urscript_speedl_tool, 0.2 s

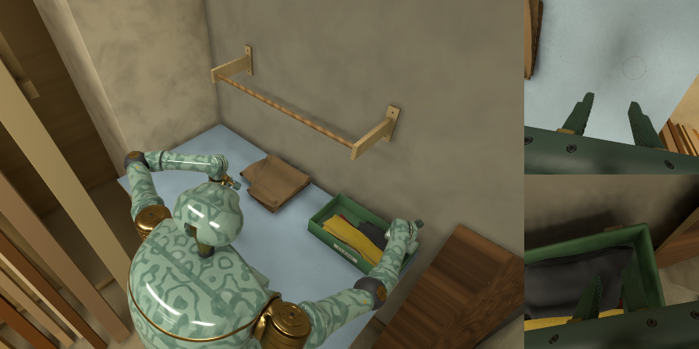R 522 1101 681, 28 93 25, 70 -1 -72, 29. L -190 988 842, 0 100 1, -63 0 -77, 49. Base. Camera 1158, -2 70 71, 100 2 0

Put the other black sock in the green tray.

speedl(in_tool([0.017, -0.012, -0.106, 0.03, 0.00, 0.01]), a=5) # right
rq_move(181) # right
speedl(in_tool([0.000, 0.000, 0.000, 0.00, 0.00, 0.00]), a=5) # left
rq_move(140) # left
set_base([0.000, 0.000, 0.00])
